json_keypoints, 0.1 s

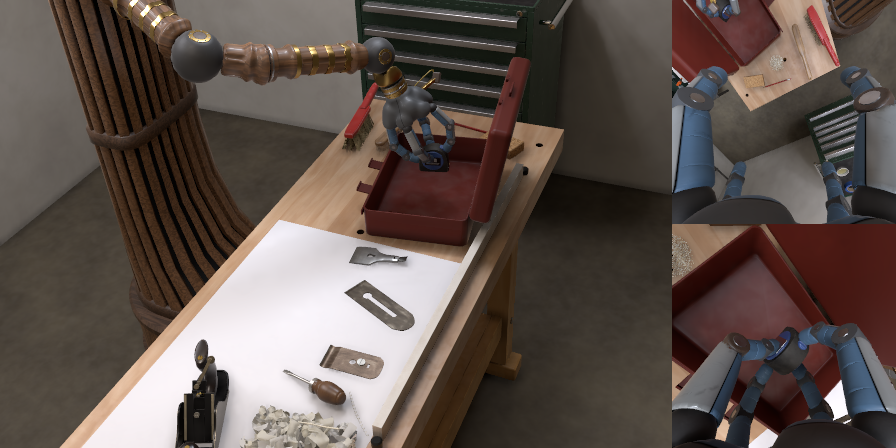R 865 -81 143, 39 12 -91, 26 -97 -1, 25, tips 0 -21 177, 42 0 178, 0 24 178, -38 0 178. L 797 267 538, 1 -1 -100, -95 -30 0, 195, tips 0 110 179, 110 0 179, 0 -110 179, -110 0 179. Camera 1497 -1628 1215, -41 68 -61, 89 45 -9
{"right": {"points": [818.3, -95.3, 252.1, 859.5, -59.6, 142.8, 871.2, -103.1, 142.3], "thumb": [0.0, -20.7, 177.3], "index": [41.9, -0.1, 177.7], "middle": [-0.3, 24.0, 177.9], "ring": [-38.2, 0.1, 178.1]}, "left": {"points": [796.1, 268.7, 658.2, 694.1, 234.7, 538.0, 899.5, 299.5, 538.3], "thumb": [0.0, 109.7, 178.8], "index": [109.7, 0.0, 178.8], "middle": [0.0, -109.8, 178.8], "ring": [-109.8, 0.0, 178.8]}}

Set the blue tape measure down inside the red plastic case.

{"right": {"points": [830.3, -91.8, 209.0, 876.5, -65.4, 100.4, 883.2, -95.1, 100.3], "thumb": [0.0, 6.1, 159.5], "index": [0.2, -0.2, 154.9], "middle": [0.7, -15.0, 150.0], "ring": [3.7, 0.1, 153.3]}, "left": {"points": [796.0, 268.9, 658.4, 694.0, 234.8, 538.2, 899.4, 299.6, 538.6]}}
